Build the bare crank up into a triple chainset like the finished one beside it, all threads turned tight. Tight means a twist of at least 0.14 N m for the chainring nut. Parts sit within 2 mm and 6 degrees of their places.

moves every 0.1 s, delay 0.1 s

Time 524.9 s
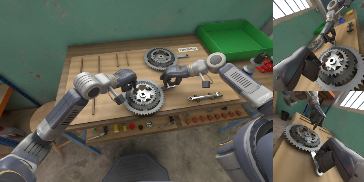C555 R534626346466594499409467525000t521544581i520535617m506544574r490540566l477539560e614586277 L496618338529594518438533429000t521455580i517452624m506456574r490460567l478461560e410616270

L499507502
L498503508
Ri494518508 L498501515
L504501515
L512500510
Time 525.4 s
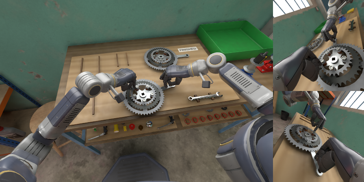C555 R534626346466594499409467525000t521544581i520535617m506544574r490540566l477539560e614586277 L496620342529594518438533429000t521455580i517453624m506456574r490460567l478461560e410616270

L515500501
Ri494518508 L513500491
L505500485
L496500484i500502499e497505487
L487501490e493503486
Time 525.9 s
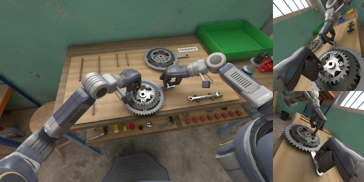C555 R534626346466594499409467525000t521544581i520535617m506544574r490540566l477539560e613586277 L501620339529594518438533429000t521455580i516447626m506456574r490460567l478461560e413616273

Ri494517508 L482501499i501504499e492501489
L483500511i501504499e493497499
Ri495516507 L489500519i501504499e495493508
L503501516i500502499e500493513
L512501510i499500500
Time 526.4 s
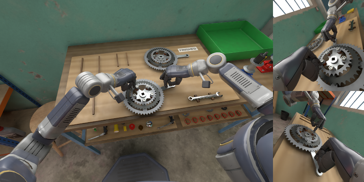C555 R534626346466594499409467525000t521544581i520535618m506544574r490540566l477539560e614586277 L496621342529594518438533429000t521455580i518454624m506456574r490460567l478461560e410616270

Ri494518508 L515500501
Ri494519508 L515500491i500499500
L508501483i500499500
L497501482
Ri494519508 L487500489i501504499
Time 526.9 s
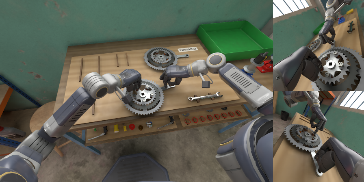C555 R534626346466594499409467525000t521544581i520536617m506544574r490540566l477539560e613586277 L501621339529594518438533429000t521455580i517448626m506456574r490460567l478461560e412616273

L481500499i500504499
Ri495517507 L484501510i499500500
Ri495516507 L490501518i500502499
Ri495516507 L503501515i500501500
Ri495516508 L512500510i500499500
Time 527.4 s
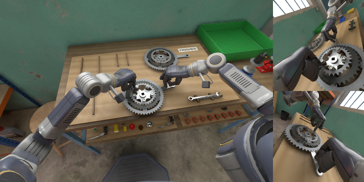C555 R534626346466594499409467525000t521544581i520536617m506544574r490540566l477539560e614586277 L496621342529594518438533429000t521456580i517454624m506456574r490460567l478461560e410616270

Ri495516508 L515500501
Ri495515508 L515501491
L508501483e502505493
L497500482e497506487
L487500489i501506498e494505485
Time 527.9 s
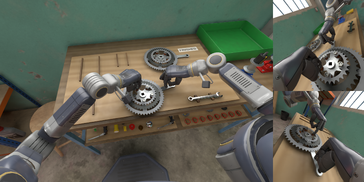C555 R534626346466594499409467525000t521544581i520535618m506544574r490540566l477539560e613586277 L501621339529594518438533429000t521455580i517447626m506456574r490460567l478461560e412616273

Ri495516506 L482501499i501506498e493502489
Ri495516506 L485501510i500504499e493497498
Ri495517507 L492501516i500503499e496494507
Ri495518508 L503501515i500501500e501494513
L512500510i500498501e505496514
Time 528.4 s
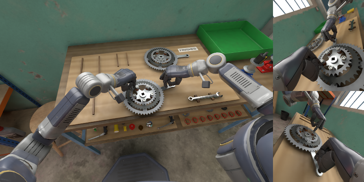C555 R534626346466594499409467525000t521544581i520535617m506544574r490540566l477539560e614586277 L496621342529594518438533429000t521455580i518455624m506456574r490460567l478461560e410616270

L515500500i500499500e507499508
L515501490i499495502
L508501483i500499500
L497501481i500499500
L487500489i500502499
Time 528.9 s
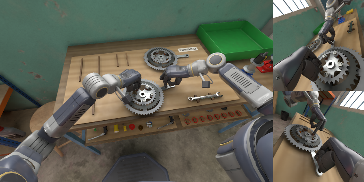C555 R534626346466594499409467525000t521544581i520536618m506544574r490540566l477539560e613586277 L501621339529594518437533429000t521455580i517449625m506456574r490460567l478461560e412616273

L482500500
L486501509
L492501515i500498501
L497501511
hold
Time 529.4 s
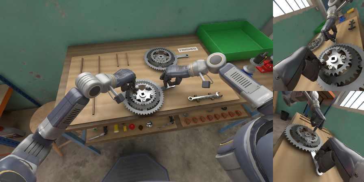C555 R534626346466594499409467525000t521544581i520536618m506544574r490540566l477539560e614586277 L495621342529594518438533429000t521456580i517453624m506456574r490460567l478461560e410616270

Li500499500
Ri495518508
hold
hold
Ri494519507 L506500505i499498501
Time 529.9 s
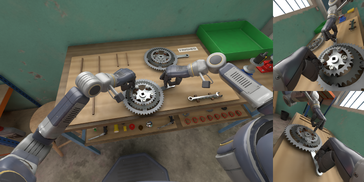C555 R534626346466594499409467525000t521544581i520535618m506544574r490540566l477539560e614586277 L495621342529594518438533429000t521456580i518454624m506456574r490460567l478461560e410616270

L513500508
Ri494520507 L515501501i500498501
Ri494521508 L515501491i499496501
Ri494521509 L508501483
Ri494520509 L498501482e497506487
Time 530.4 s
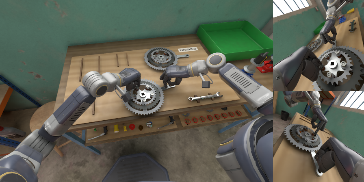C555 R534626346466594499409467525000t521544581i520536617m506544574r490540566l477539560e614586277 L501621341529594518438533429000t521455580i517449625m506456574r490460567l478461560e412616273

L487501489i500502500
L481500500
Ri495517507 L486501510i500499500
Ri495516507 L493501516
L504500515i500499500
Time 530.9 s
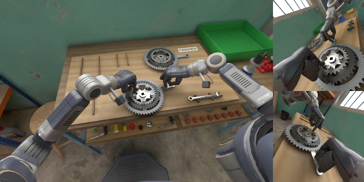C555 R534626347466594499409467525000t521544581i520537618m506544574r490540566l477539560e614586277 L496621340529594518438533429000t521455580i518454624m506456574r490460567l478461560e410617269

L513500511i499497501
Ri495515507 L516500501
L515501490i499495502
Ri496515507 L506501484i500498501
L496500484
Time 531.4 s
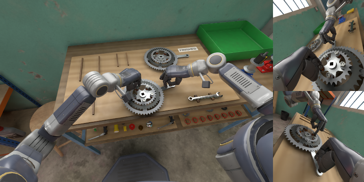C555 R534626346466594499409467525000t521544581i520536617m506544574r490540566l477539560e613586277 L501621341529594518438533429000t521455580i516448626m506456574r490460567l478461560e412616274

Ri496514507 L487500490i500502499
Ri496513507 L482500499i500504499e490500490
L485501511i500504499
Ri496512506 L489501520i500505498
L503501517i501504499
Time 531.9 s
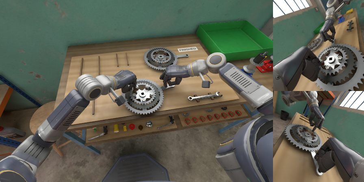C555 R534626347466594499409467525000t521544581i520536618m506544574r490540566l477539560e614586278 L496621340529594518438533429000t521455580i517453624m506456574r490460567l478461560e410617269

Ri496513506 L513500511i500502499
L516500500i500502500
L515500490
L510501482i500499500
L499501480i500501499
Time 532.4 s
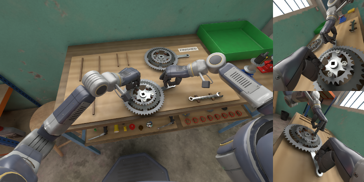C555 R534626346466594499409467525000t521544581i520534616m506544574r490540566l477539560e614586277 L501621341529594519438533429000t521455580i517450625m506456574r490460567l478461560e412615273

L487501488i500503499
L481500499i500501500
Ri497511506 L486500509i500499501e491495500
L494500515e494492509
L505500515i500498501e500493514
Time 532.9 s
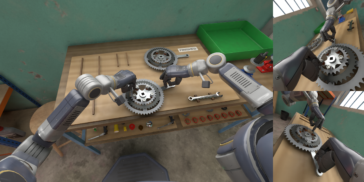C555 R534626347466594499409467525000t521544581i520535617m506544574r490540566l477539560e614586277 L495621340529594518438533429000t521456580i518454624m506456574r490460567l478461560e410617269

L513500510e505495515
Ri497512506 L515500501
L516501490i499496501
L508501483
L499500482i500501500
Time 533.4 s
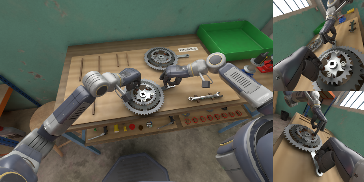C555 R534626346466594499409467525000t521544581i520534617m506544574r490540566l477539560e614586277 L502621341529594518438533429000t521455580i517449626m506456574r490460567l478461560e412615274

L495500489i500502500
Li500503499
Li500503499
Ri497511506
hold
hold
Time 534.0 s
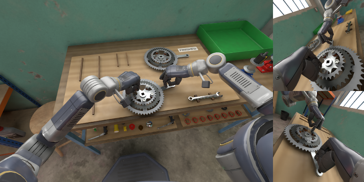C555 R534626347466594499409467525000t521544581i520535617m506544574r490540566l477539560e614586277 L500621337529594518438533429000t521456580i517453624m506456574r490460567l478461560e412617270

L500500500
Ri497511506
hold
Ri497511506
hold
L500500500
L495500500
L488500501
L486500506
L490500513
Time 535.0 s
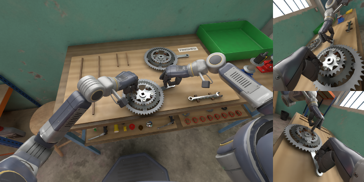C555 R534626347466594499409467525000t521544581i520535617m506544574r490540566l477539560e614586277 L497621338529594518438533429000t521456580i517453624m506456574r490460567l478461560e411617269

L499500516
Ri497512506 L509501513
L515500506
L517500495i500498501
L513500485i500497501e504504497
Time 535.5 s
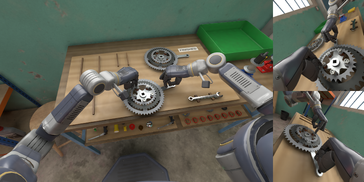C555 R534626346466594499409467525000t521544581i520534616m506544574r490540566l477539560e614586277 L499621344529594519438533429000t521456580i517453624m506456574r490460567l478461560e412615273

L504501480i500501500e500506489
L497501485e498506487
L496500494i500503499
Ri497511506
hold
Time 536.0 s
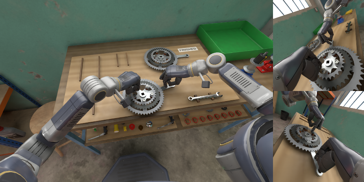C555 R534626347466594499409467525000t521544581i520535617m506544574r490540566l477539560e614586277 L500621337529594518438533429000t521455580i517453624m506456574r490460567l478461560e412617270

hold
L500495500
L499491498
L494490490
L489492482
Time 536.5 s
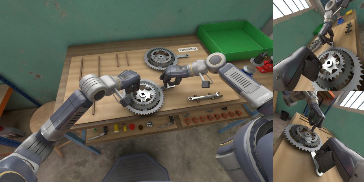C555 R534626347466594499409467525000t521544581i520535617m506544574r490540566l477539560e614586277 L500619336529594518438533429000t521455580i517453624m506456574r490460567l478461560e412616271

L486496477
L486499478
L490501485
L495502492
Ri497512506 L498502497
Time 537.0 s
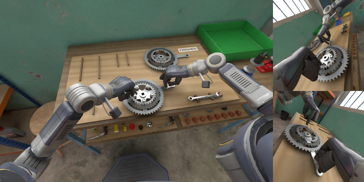C555 R534626347466594499409467525000t521544581i520535617m506544574r490540566l477539560e614586277 L494617326529594519438533429000t521455580i517453624m506456574r490460567l478461560e410620260

hold
L500500500
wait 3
Ri497513507
hold
hold
L499505501
Ri497514506 L498509502
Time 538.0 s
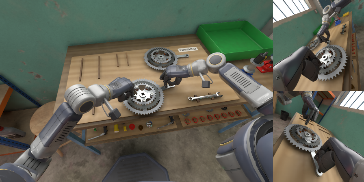C555 R534626347466594499409467525000t521544581i520535618m506544574r490540566l477539560e614586277 L493617326529594518438533429000t521455580i517453624m506456574r490460567l478461560e410621259

Ri496514506 L498509502
Ri496515507 L499507502e498500497
L498503508
L498501515
L505500515
